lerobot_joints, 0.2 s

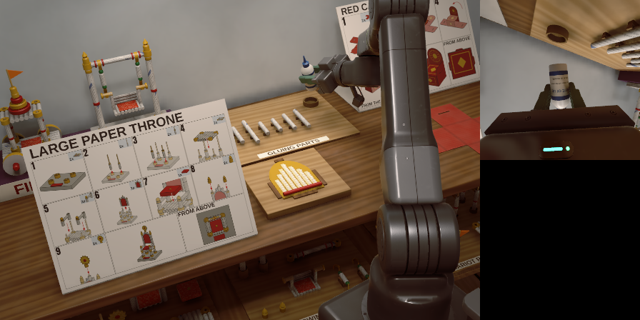R joints 33 53 65 94 41 49, 752 -278 900, 93 16 -33, -27 92 -30, 33. Torso joints 370. Base. Camera -441 573 1628, 73 -38 -56, -50 -86 -8
{"j1.pos": 33.4, "j2.pos": 53.2, "j3.pos": 65.4, "j4.pos": 93.8, "j5.pos": 40.6, "j6.pos": 49.4, "grip.pos": 30, "t1.pos": 370.0, "forward.pos": 0.0, "left.pos": 0.0, "turn_left.pos": 0.0}

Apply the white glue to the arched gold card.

{"j1.pos": 33.4, "j2.pos": 56.0, "j3.pos": 61.7, "j4.pos": 93.8, "j5.pos": 38.9, "j6.pos": 63.3, "grip.pos": 28, "t1.pos": 370.0, "forward.pos": -0.1, "left.pos": 0.1, "turn_left.pos": 0.0}
